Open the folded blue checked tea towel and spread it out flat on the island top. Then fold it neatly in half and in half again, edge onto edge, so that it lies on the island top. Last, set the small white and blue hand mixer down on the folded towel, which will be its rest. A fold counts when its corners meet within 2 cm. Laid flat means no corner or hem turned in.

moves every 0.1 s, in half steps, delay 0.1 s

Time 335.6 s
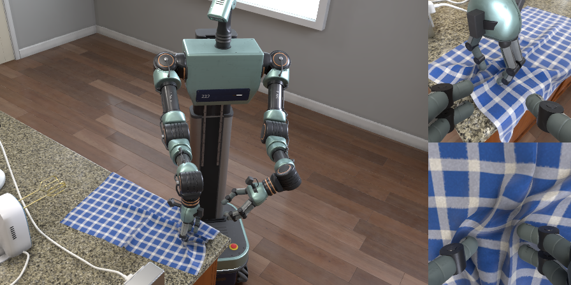C534 R497783520501600502537498593038t500470645i512525646m488526647e480731597 L529760529415550484481500598049t500534645i512467647m488467647e576737618

hold
hold
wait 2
R499502503
R499508503
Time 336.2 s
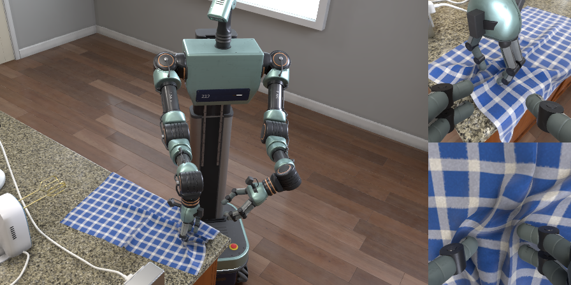C534 R497783520501600502537498593038t500470645i512525646m488526647e480731597 L529760529415550484481500598049t500534645i512467647m488467647e576737618

R500508504
hold
R499508503
hold
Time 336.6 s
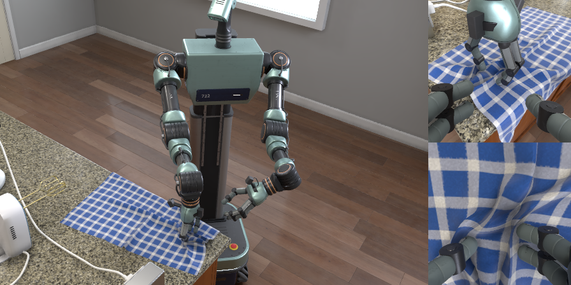C534 R497783520501600501537498593038t500470645i512524646m488525646e480731597 L529760529415550484481500598049t500534645i512467647m488467647e576737618

hold
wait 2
R501508502t500499501i500502501m500501501
R504508500500502500500t500494501i500507501m500507501
R508506498t500489501i500514501m500514501
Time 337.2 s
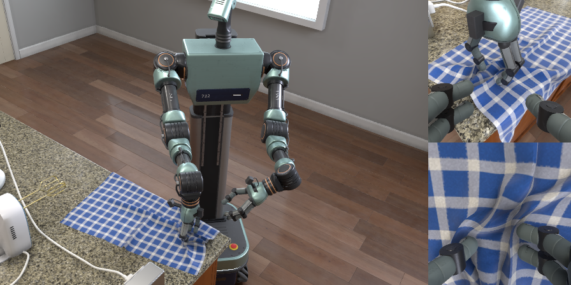C534 R497783520501600501537498593037t500470645i512524646m488525646e480731597 L529760529415550484481500598049t500534645i512467647m488467647e576737618

R510506497501502502500t500487500i500517500m500516500
R510506497501504502500t500488500i500515500m500515500
R510506497t500491500i500512500m500512500
R509506500500502500500t500493500i500509500m500509500
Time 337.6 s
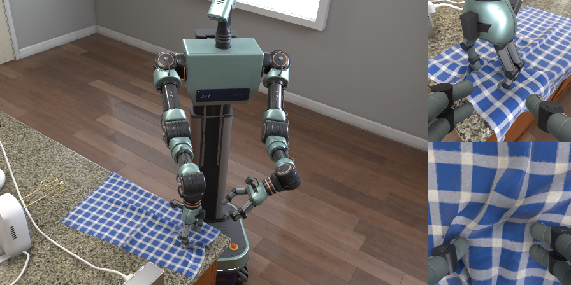C534 R499783518501600502539498592062t500460645i512539646m488538646e481727595 L529760529415550484481500598049t500534645i512467647m488467647e576737618

R509506500500502500500t500494500
R510506497
R510504497i500503500
R510504497500502500500i500502500
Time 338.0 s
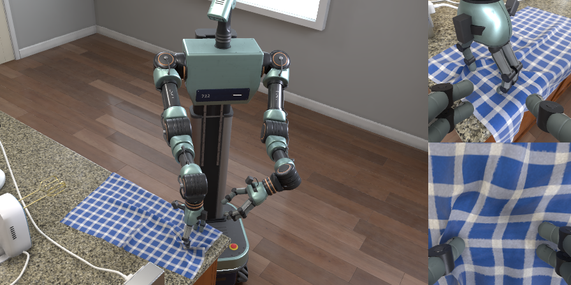C534 R500783517500600502541498591070t500457645i512545646m488544646e482723594 L528760529415550484481500598049t500534645i512467647m488467647e576737618

R511504499t500501500i500499500m500499500
R509504500t500506500i500495500m500495500
Rt500510499i500492500m500492500
hold
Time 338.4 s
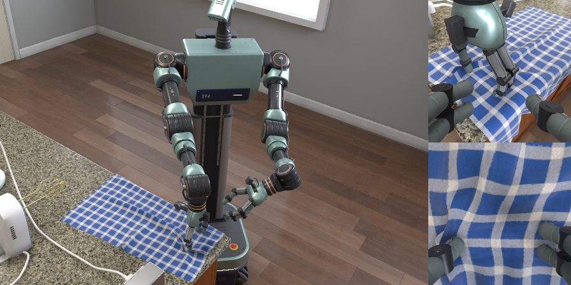C534 R502783516500600502542498591069t500458645i512544646m488544646e483718592 L529760529415550484481500598049t500534645i512467647m488467647e576737618

Rt500506500i500494500m500494500
hold
Ri500496500m500496500
hold
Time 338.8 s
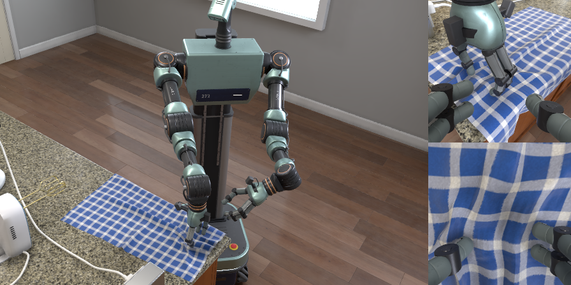C534 R503783516501600502541498591055t500466645i512538646m488537646e483717592 L529760529415550484481500598049t500534645i512467647m488467647e576737618

hold
hold
hold
hold
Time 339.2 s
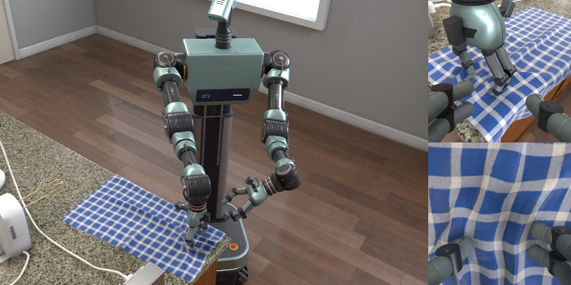C534 R503783515501600502542498591052t500467645i512537646m488536646e483717592 L529760529415550484481500598049t500534645i512467647m488467647e576737618

hold
hold
Rm500500501
Rt500499501
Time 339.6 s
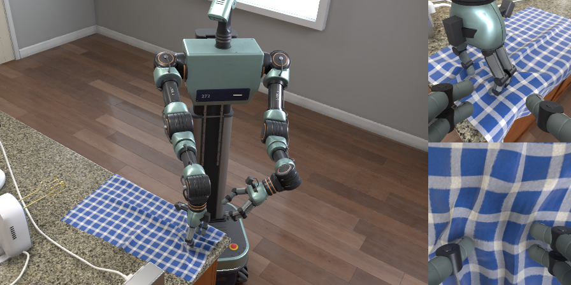C534 R503783515501600502542498591052t500467645i512537646m488536646e483717592 L529760529415550484481500598049t500534645i512467647m488467647e576737618

Ri500499501
hold
Rm500499500
Rt500500501i500499500
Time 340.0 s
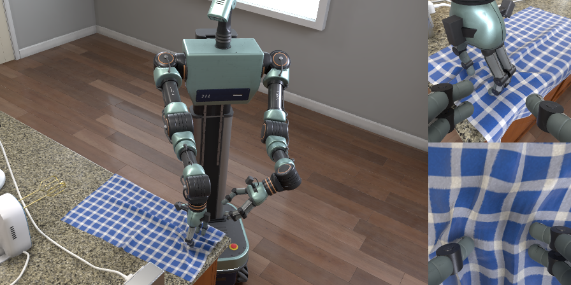C534 R503783515501600502542498591052t500467645i512536647m488536647e483717592 L529760529415550484481500598049t500534645i512467647m488467647e576737618

Rt500501500
hold
Rm500499500
R498494505
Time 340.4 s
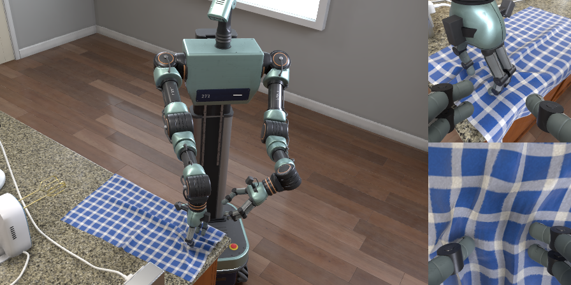C534 R503783515500600502542498591051t500467645i512536647m488535646e483717592 L529760529415550484481500598049t500534645i512467647m488467647e576737618

R499488507
R499482507i500499500
R499480512500502500500
R500476513t500491500i500505500m500506500
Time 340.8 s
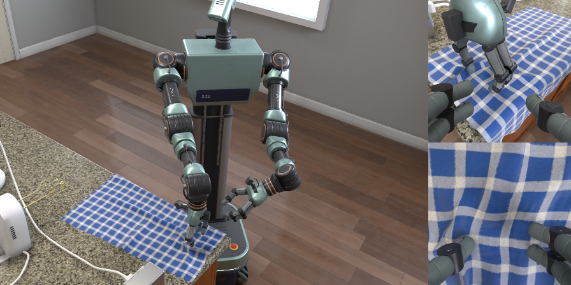C534 R502781515500600502542498591050t500467645i512535647m488534646e483719592 L529760529415550484481500598049t500534645i512467647m488467647e576737618

R501478511501502497500t500490500i500507500m500508500
R502482508t500491500
R500490504500502500500
Rm500501500
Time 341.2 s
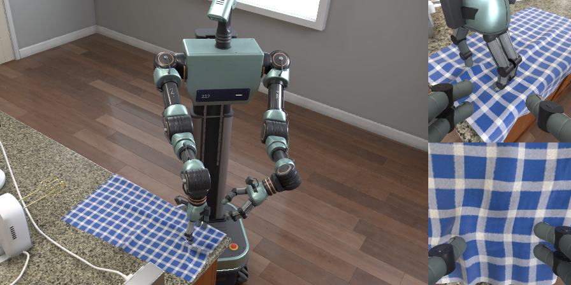C534 R503777516502600502543497590066t500458645i512541647m488541646e483721593 L529760529415550484481500598049t500534645i512467647m488467647e576738618

hold
hold
hold
hold
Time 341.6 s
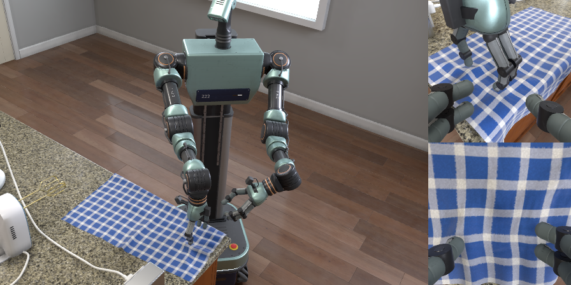C534 R503777516501600502543497590068t500457645i512542647m488542646e483721593 L529760529415550484481500598049t500534645i512467647m488467647e576737618

R497498508
hold
R499498507
hold
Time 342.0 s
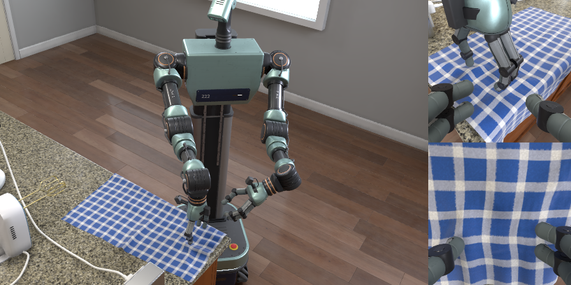C534 R503777517501600502543497590068t500457645i512542647m488542646e483722593 L529760529415550484481500598049t500534645i512467647m488467647e576737618

hold
hold
Rt500505500i500495500m500495500
Rt500512500i500488500m500488500
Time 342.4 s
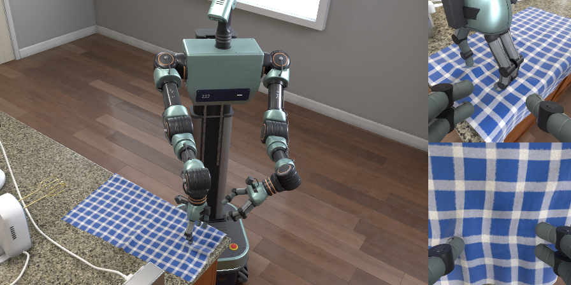C534 R503777517501600502543497590067t500457645i512542647m488542646e483722593 L529760529415550484481500598049t500534645i512467647m488467647e576737618

Rt500512500i500488500m500488500
Rt500512500i500488500m500488500
Rt500502500i500499500m500499500
Rt500509498i500494499m500494499
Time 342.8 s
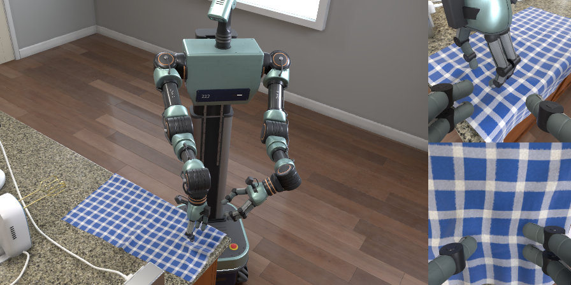C534 R503777517501600502543497590041t500471646i512529647m488529647e483722593 L529760529415550484481500598049t500534645i512467647m488467647e576737618

Rt500504500i500496500m500496500
Rt500504500i500495500
Rt500501500i500499500m500499500
Rt500512497i500491498m500492498
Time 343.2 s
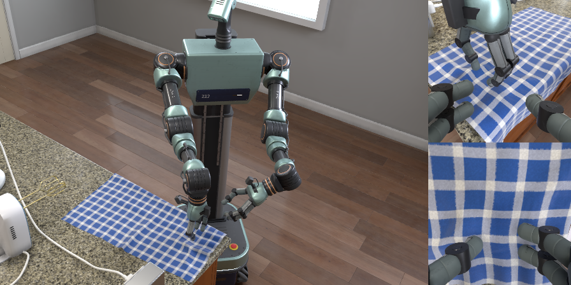C534 R503777517501600502543497590033t500475645i512525646m488525646e483722593 L529760529415550484481500598049t500534645i512467647m488467647e576737618

Rt500500501i500499500m500499500
Rt500505499i500495499m500495499
Rt500495501i500502501m500502501
hold
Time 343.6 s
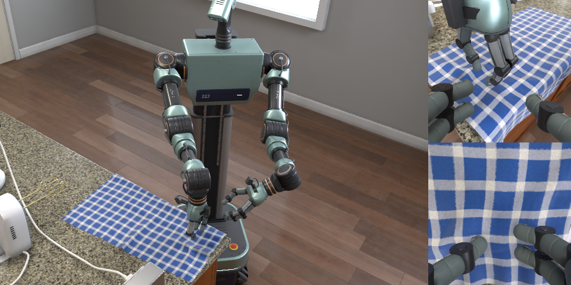C534 R503777517501600502543497590024t500480645i512521646m488521646e483722593 L529760529415550484481500598049t500534645i512467647m488467647e576737618

Rt500496501m500502501
R502498508
R511500519
R522504527
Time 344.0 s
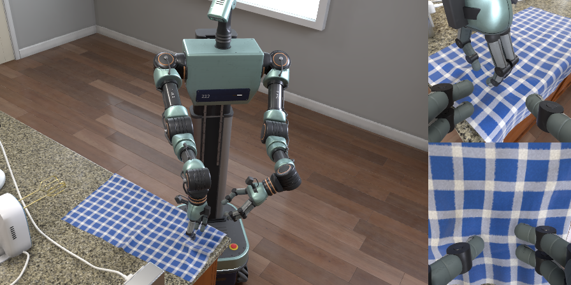C534 R503777517501600502543497590029t500476645i512522646m488523647e483722594 L529760529415550484481500598049t500534645i512467647m488467647e576737618

R521516525
R512522516
R503516510
hold
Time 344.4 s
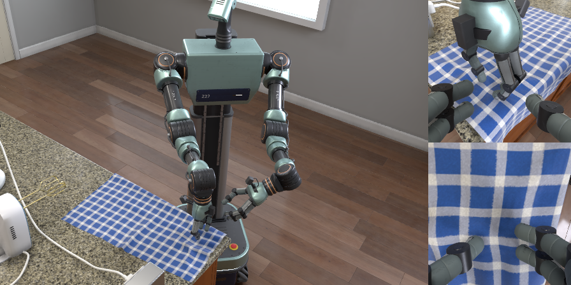C534 R507781521501600502543497590029t500476645i512522646m488523647e485728597 L529760529415550484481500598049t500534645i512467647m488467647e576737618

hold
hold
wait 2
R501496502
hold
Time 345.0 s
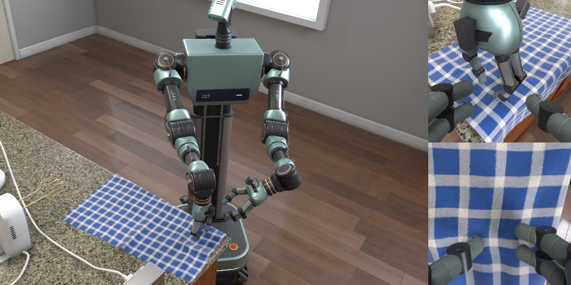C534 R507781521501600502543497590029t500476645i512522646m488523647e485729597 L529760529415550484481500598049t500534645i512467647m488467647e576737618

hold
R499498503
R499502503
R499506503
